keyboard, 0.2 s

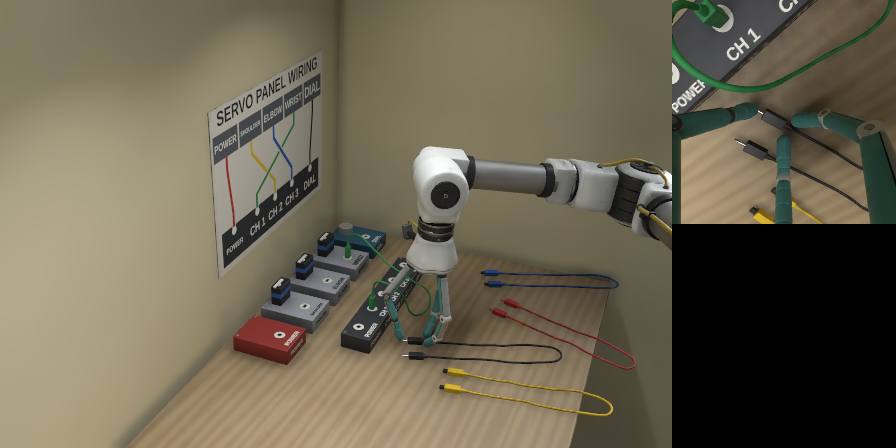R 162 811 1154, -4 100 0, 100 4 -5, 33, tips 0 -38 200, 13 8 199, -14 7 199. Base. Camera 1587, 0 46 89, 100 -1 0

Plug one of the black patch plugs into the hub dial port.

> a1 f3
